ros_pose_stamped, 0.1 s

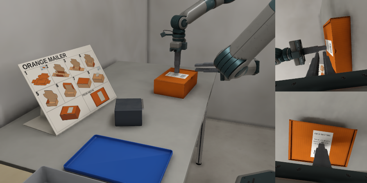R 655 -5 885, 0 0 -100, 6 -100 0, 0. L 542 -12 917, 99 6 -14, -14 -1 -99, 14. Base. Camera 152 1242 1292, 48 -79 -37, -86 -52 -1
right_pose: {position: {x: 0.6547, y: -0.0048, z: 0.8849}, orientation: {x: 1.000, y: 0.031, z: 0.001, w: 0.002}}
right_gripper: {position: 0.0000}
left_pose: {position: {x: 0.5425, y: -0.0118, z: 0.9174}, orientation: {x: -0.549, y: 0.517, z: -0.450, w: 0.478}}
left_gripper: {position: 0.0143}
base: {forward: 0.0000, left: 0.0000, turn_left: 0.000}

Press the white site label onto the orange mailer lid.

right_pose: {position: {x: 0.6519, y: -0.0051, z: 0.8643}, orientation: {x: 1.000, y: 0.031, z: -0.002, w: 0.002}}
right_gripper: {position: 0.0005}
left_pose: {position: {x: 0.5432, y: -0.0109, z: 0.9164}, orientation: {x: -0.549, y: 0.517, z: -0.450, w: 0.478}}
base: {forward: 0.0000, left: -0.0001, turn_left: 0.000}
